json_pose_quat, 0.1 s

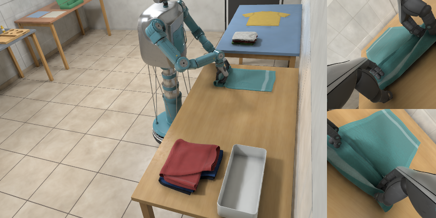R 448 -86 826, -50 0 -87, 87 1 -50, 8, tips 15 35 124, 21 57 125, 4 58 125. L 430 102 818, 5 0 -100, -100 0 -5, 49, tips 15 -15 124, 21 -79 126, 4 -78 125. Base. Camera 933 -1927 1971, -39 71 -58, 91 39 -13
{"right": {"position": [0.448, -0.086, 0.826], "rotation": [0.184, -0.680, -0.685, 0.183], "gripper": 0.008, "thumb": [0.015, 0.035, 0.124], "index": [0.021, 0.057, 0.125], "middle": [0.004, 0.058, 0.125]}, "left": {"position": [0.430, 0.102, 0.818], "rotation": [0.019, -0.708, 0.705, -0.017], "gripper": 0.049, "thumb": [0.015, -0.015, 0.124], "index": [0.021, -0.079, 0.126], "middle": [0.004, -0.078, 0.125]}, "base": [0.000, 0.000, 0.000]}

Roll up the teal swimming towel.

{"right": {"position": [0.448, -0.086, 0.825], "rotation": [0.184, -0.680, -0.685, 0.184], "gripper": 0.000, "thumb": [0.017, 0.055, 0.117], "index": [0.020, 0.045, 0.120], "middle": [0.004, 0.052, 0.122]}, "left": {"position": [0.430, 0.102, 0.814], "gripper": 0.039, "thumb": [0.015, -0.019, 0.124], "index": [0.021, -0.073, 0.126], "middle": [0.004, -0.073, 0.126]}}
